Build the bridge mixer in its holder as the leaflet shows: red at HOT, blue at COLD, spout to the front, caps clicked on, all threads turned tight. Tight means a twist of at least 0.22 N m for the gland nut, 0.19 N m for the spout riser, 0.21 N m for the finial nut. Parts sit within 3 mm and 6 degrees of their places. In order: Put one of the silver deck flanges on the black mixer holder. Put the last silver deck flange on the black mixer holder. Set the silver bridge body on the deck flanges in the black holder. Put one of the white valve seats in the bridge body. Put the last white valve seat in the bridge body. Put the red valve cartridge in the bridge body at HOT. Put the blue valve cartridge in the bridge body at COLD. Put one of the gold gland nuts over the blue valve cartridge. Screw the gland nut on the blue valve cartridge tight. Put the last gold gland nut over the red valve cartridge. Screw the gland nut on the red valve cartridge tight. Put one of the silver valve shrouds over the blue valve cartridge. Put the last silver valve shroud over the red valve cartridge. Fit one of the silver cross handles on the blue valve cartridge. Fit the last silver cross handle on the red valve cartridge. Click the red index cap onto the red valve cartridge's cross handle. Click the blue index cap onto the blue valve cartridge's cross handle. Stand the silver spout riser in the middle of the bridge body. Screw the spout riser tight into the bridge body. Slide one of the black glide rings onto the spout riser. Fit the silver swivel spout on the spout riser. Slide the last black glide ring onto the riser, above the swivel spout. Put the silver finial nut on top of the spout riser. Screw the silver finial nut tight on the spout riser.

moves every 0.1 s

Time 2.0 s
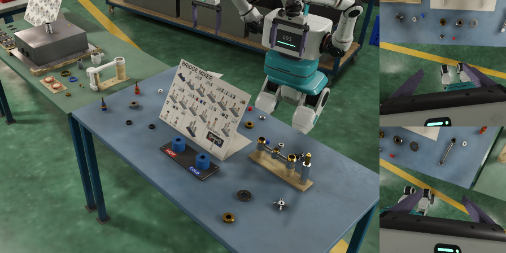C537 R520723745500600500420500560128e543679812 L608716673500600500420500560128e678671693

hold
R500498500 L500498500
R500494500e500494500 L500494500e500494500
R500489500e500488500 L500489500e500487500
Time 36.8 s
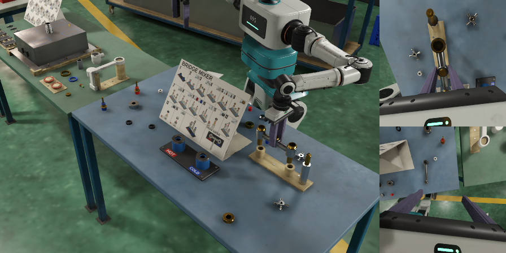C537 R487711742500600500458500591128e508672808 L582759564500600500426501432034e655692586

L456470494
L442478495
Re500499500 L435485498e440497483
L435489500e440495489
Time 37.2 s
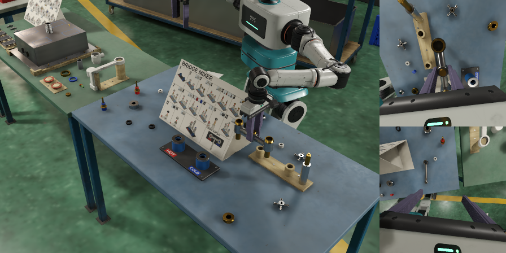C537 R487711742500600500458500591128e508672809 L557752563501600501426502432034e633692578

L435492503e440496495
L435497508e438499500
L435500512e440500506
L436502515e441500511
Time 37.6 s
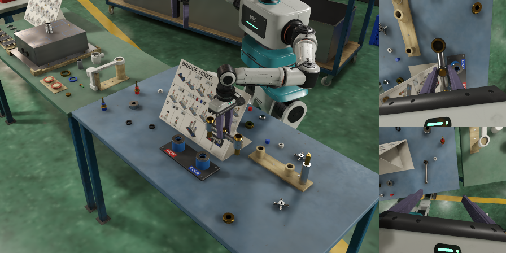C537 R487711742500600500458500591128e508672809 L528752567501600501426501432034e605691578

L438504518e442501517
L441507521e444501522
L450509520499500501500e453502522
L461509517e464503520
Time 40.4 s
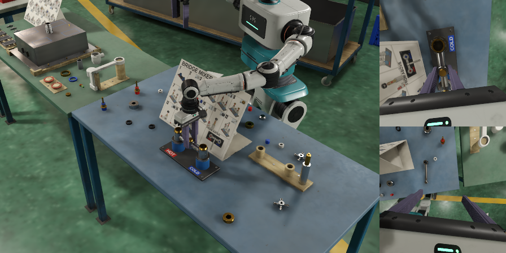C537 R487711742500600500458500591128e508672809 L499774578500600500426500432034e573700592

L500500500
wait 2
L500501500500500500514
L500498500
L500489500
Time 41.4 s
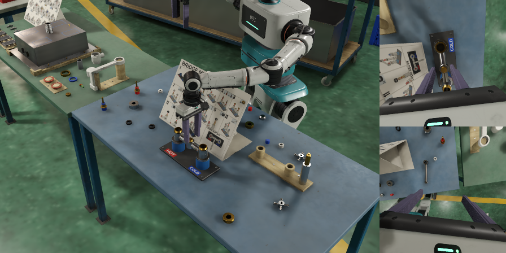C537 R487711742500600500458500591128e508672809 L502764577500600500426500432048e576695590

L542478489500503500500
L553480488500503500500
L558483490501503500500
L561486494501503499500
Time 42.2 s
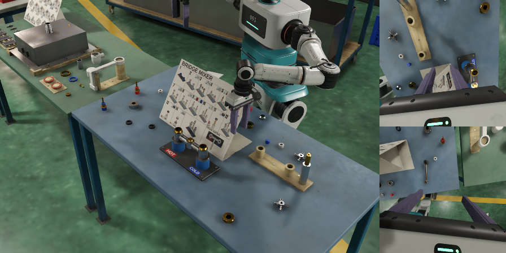C537 R487711742501600500458500591128e508672809 L550751573499600499421498439048e626692577

L561500517501502498500
L559505522501503498500
L557510525501503499500
L554516529501503499500e553500525
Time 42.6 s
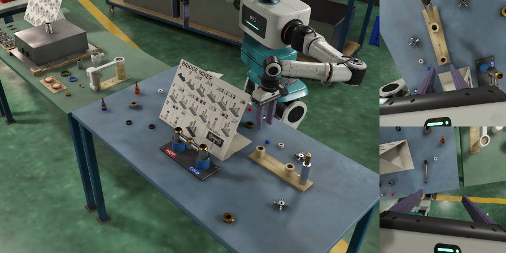C537 R487711742501600500458500591128e508672809 L576752582499600499418499442048e652691584

L550523531501503499500e549501528
L542532530501503499500e542500528
L534539526501503499500
L524540519501502499500
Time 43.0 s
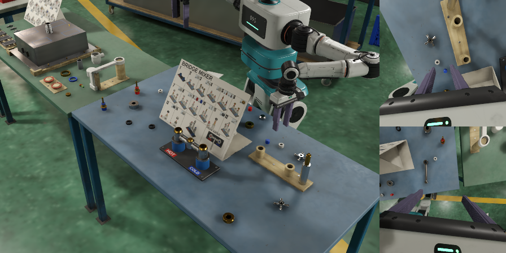C537 R487711742500600500458500591128e508673808 L595766594500600499416500446048e670691596

L514537512501501500500
L507529506
L502520502
L500512500
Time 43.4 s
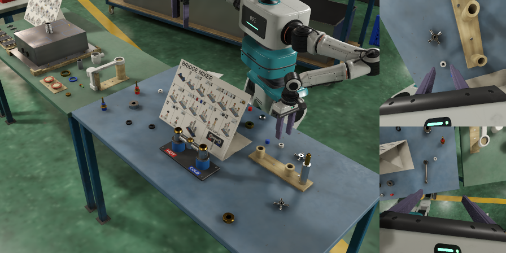C537 R487711742500600500458500591128e508673808 L599779597500600500415500447048e671689597

L500506500
L500503500
L500502500
hold
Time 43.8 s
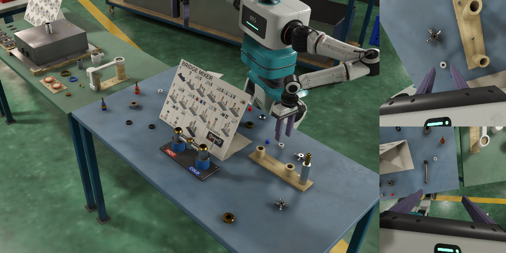C537 R487711742500600500458500591128e508673808 L599781597500600500415500447048e670689596

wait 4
L500501500
hold
hold
hold
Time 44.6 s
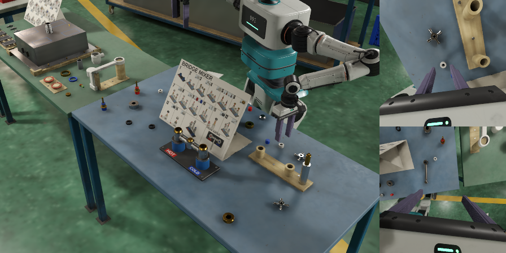C537 R487711742500600500458500591128e508673808 L599781597500600500415500447048e670689596

L500504499
L499509499
L499515499
L500518499e493504494
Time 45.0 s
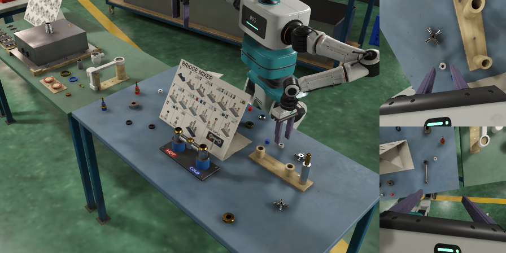C537 R487711742500600500458500591128e508673808 L599785597500600500415500447048e668689595

L500516499e496505496
L499511499500500500464e496503496
L500506500500500500500e497501498
L499503500
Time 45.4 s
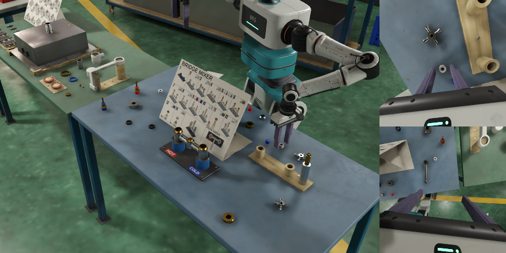C537 R487711742500600500458500591128e508672809 L599791597500600500415500447048e666690593

hold
L500500500
hold
hold
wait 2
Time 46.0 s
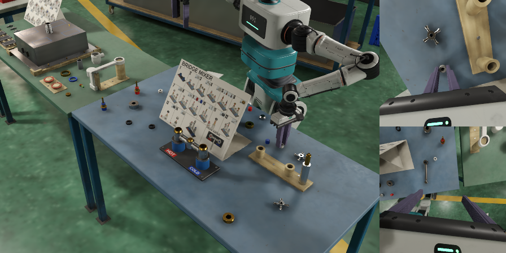C537 R487711742500600500458500591128e508672809 L599791597500600500415500447023e666690593

L499487498
L497474495500502500500
L489465486500509500500
L480460476500517500500
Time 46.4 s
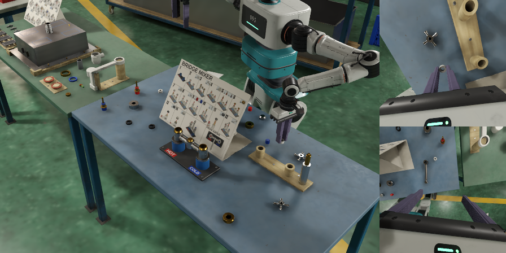C537 R487711742500600500458500591128e508672809 L596781594499600500412499452023e668690594

L471462467500522499500
L464467463500523499500
L458472463500523500500
L454476464499522500500
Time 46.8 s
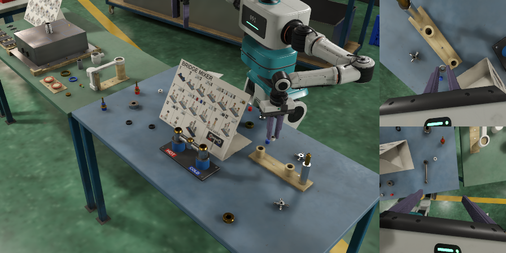C537 R487711742500600500458500591128e508672809 L581766579500600501401500484023e656692586

L450480467499521500500
L447483471499521500500
Re500500500 L444486476499521501500e445497486
L442488480499521501500
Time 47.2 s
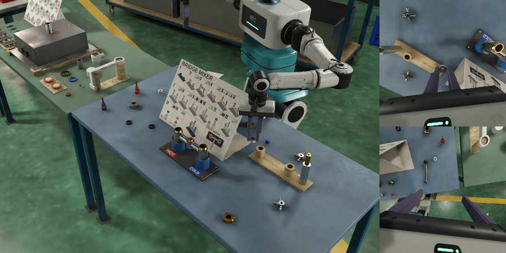C537 R487711742500600500458500591128e508672809 L558758566500600502401500516023e632692578

L440490485498522501500
L438494491498523501500
L438498496498524501500
L440501500499524500500
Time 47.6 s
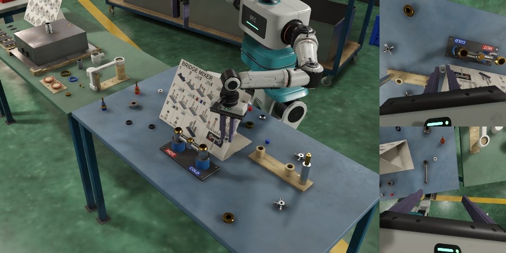C537 R487711742500600500458500591128e508672809 L531755562500600501413500550023e604691578

L449504503499524501500
L460507504498522501500
L474510503498514501500
L486512501499506501500
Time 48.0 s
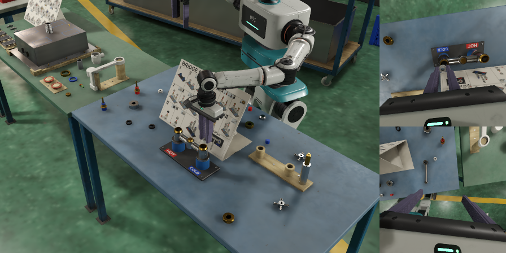C537 R487711742500600500458500591128e508672809 L513757564500600500432500573023e585692584

L494510500
L498507500
hold
L500502500
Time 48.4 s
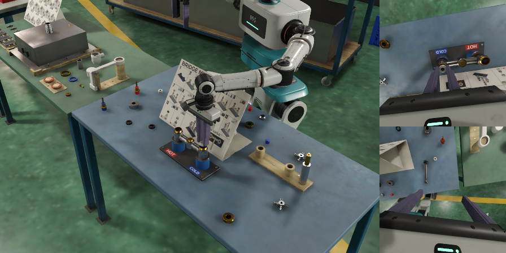C537 R487711742500600500458500591128e508672809 L512760564500600500433500574023e584693585

hold
hold
hold
L502501500
L502503500
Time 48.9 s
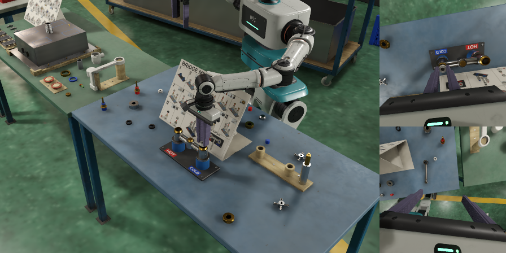C537 R487711742500600500458500591128e508672809 L512761564500600500433500574023e584694585

L502507500
L501510500
L500507500
hold
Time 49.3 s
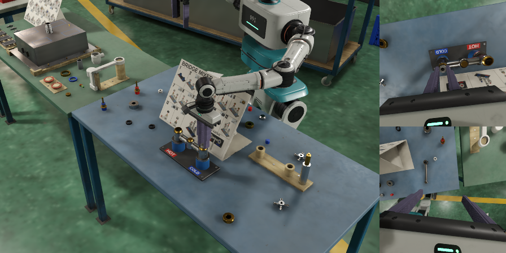C537 R487711742500600500458500591128e508672809 L512764564500600500433500574023e585695585

hold
L500500500500500500510
hold
hold
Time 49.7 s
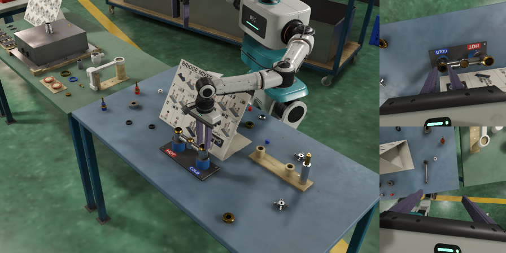C537 R487711742500600500458500591128e508672809 L512764564500600500433500574033e585695585

hold
L500498500
L500490501
L502482504
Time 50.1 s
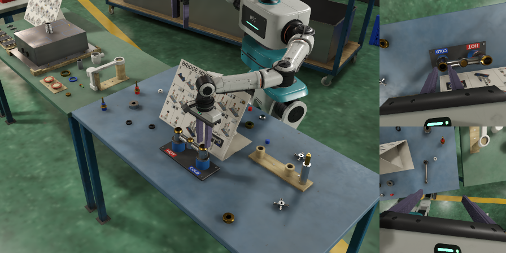C537 R487711742500600500458500591128e508672809 L512761564500600500433500574033e585694584

L508478513
L514480523
L518485529e522492491
Re501497501 L520492531e522494493
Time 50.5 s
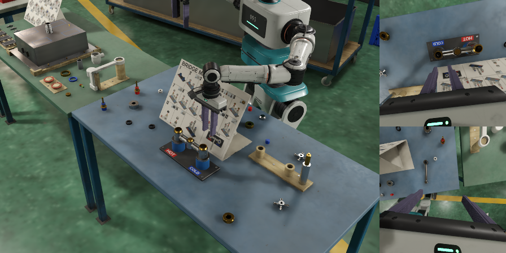C537 R487711742500600500458500591128e508672809 L519753575499600499433500574033e593691581

L517497526
L512500518501500499500
L505500510
hold
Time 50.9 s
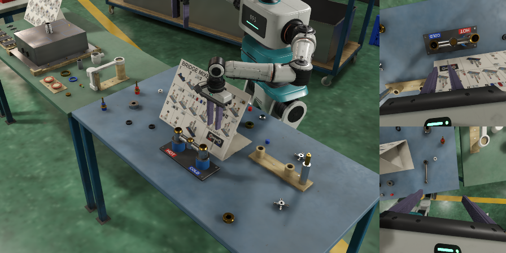C537 R487711742500600500458500591128e508672809 L523753582500600500433500574033e598690579

hold
hold
B500500502
B499500509
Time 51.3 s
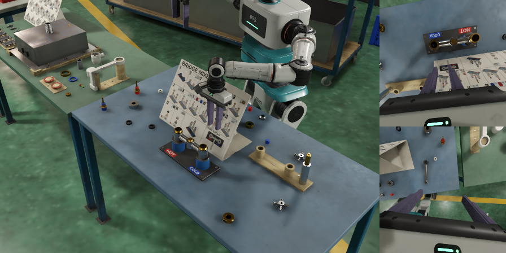C537 R487711742500600500458500591128e508672809 L524753581500600500433500574033e598690580

B498500519
B498500529
R500500499 L501500499 B498500538
L501500499 B497500546
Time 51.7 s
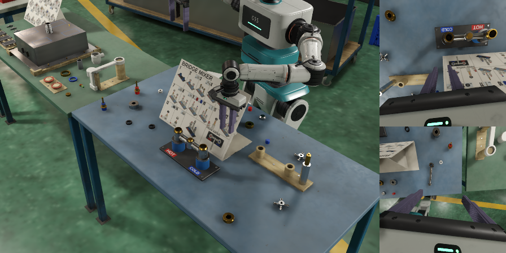C537 R485711730500600500449500586128e501672801 L538753574500600500426500567033e610690580

R500500499 B496500554
L501500500 B495500561
L501500500 B495499567
B495499571
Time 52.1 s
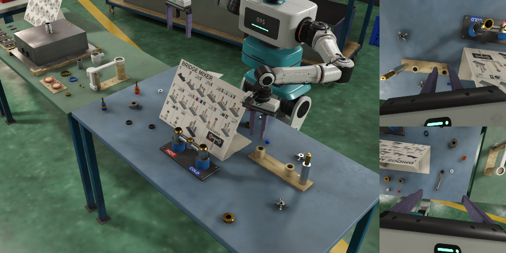C537 R487711708500600500433500575128e489672781 L569753565500600500414500551033e637690584

R500500500 B495500575
B495500578
B494500579
L501500500 B494499579
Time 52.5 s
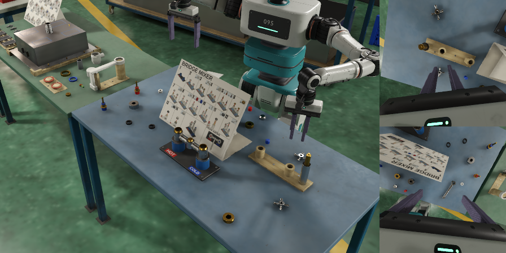C537 R494711681501600500417500556128e478672753 L608753562500600500404500529033e669690597

R500500500 B494499578
B495500575
B495500571
B495500567
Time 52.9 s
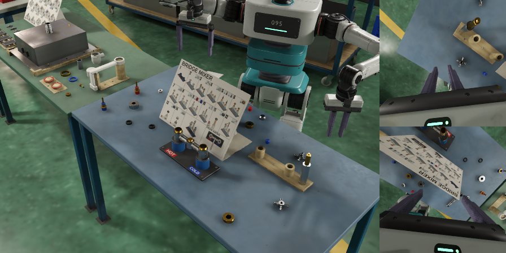C537 R506711658500600500407500536128e475671723 L645753568500600500400500507033e697690616

L499500500 B496500561
B497500554
R499500500 B497499547
L499500500 B497499538
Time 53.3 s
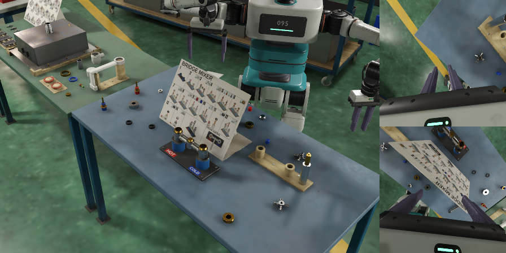C537 R518711643500600501402500521128e477672702 L669753577500600500400500491033e714690634

B498500529
B498500520
R500500500 L499500499 B499500510
R499500501
